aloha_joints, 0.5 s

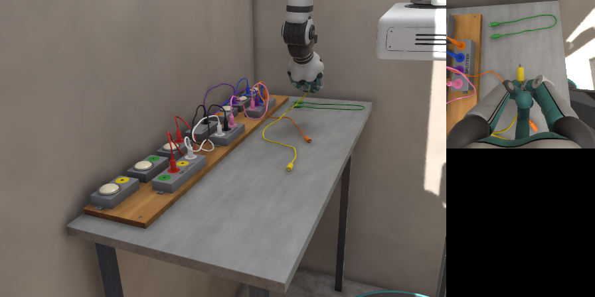R joints 9 43 133 -95 39 -38, 395 -211 128, 1 -63 -78, -54 65 -54, 19, tips 0 21 113, -5 6 130, 5 8 145, 15 -16 88, -9 -2 145. Torso joints 884. Base. Camera 78 1074 473, 41 -83 -38, -91 -42 -5
[0.162, 0.745, 2.327, -1.667, 0.672, -0.665, 0.12, 0.000, 0.021, 0.113, -0.005, 0.006, 0.130, 0.005, 0.008, 0.145, 0.015, -0.016, 0.088, -0.009, -0.002, 0.145, 0.884, 0.000, 0.000, 0.000]

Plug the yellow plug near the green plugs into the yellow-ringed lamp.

[-0.014, 0.404, 2.442, -1.018, 0.410, -0.829, 0.12, 0.000, 0.027, 0.104, -0.015, 0.005, 0.119, -0.003, 0.002, 0.140, 0.012, -0.017, 0.093, 0.000, 0.003, 0.138, 0.884, 0.000, 0.000, 0.000]
